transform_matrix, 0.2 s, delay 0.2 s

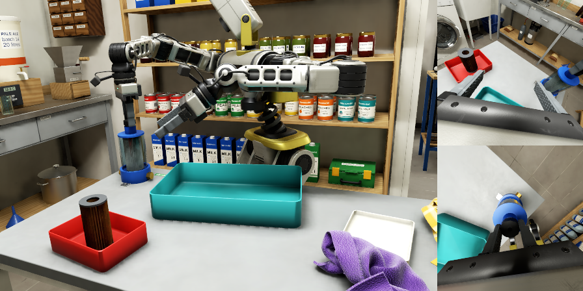R 519 44 193, 0 0 -100, -1 -100 0, 35. L 495 295 218, 79 -30 -54, -35 -94 0, 109. Base. Camera 759 1150 421, -43 -86 -28, -89 46 -5
right matrix: 1.000 -0.006 -0.003 0.519 -0.006 -1.000 0.001 0.044 -0.003 -0.001 -1.000 0.193; gripper: 0.035
left matrix: 0.509 -0.352 0.785 0.495 -0.192 -0.936 -0.296 0.295 0.839 0.000 -0.544 0.218; gripper: 0.109
base: 0.000 0.000 0.000

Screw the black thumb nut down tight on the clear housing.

right matrix: 0.815 -0.580 -0.003 0.520 -0.580 -0.815 0.004 0.044 -0.004 -0.002 -1.000 0.193; gripper: 0.026
left matrix: 0.509 -0.352 0.786 0.495 -0.191 -0.936 -0.296 0.295 0.839 0.000 -0.544 0.217
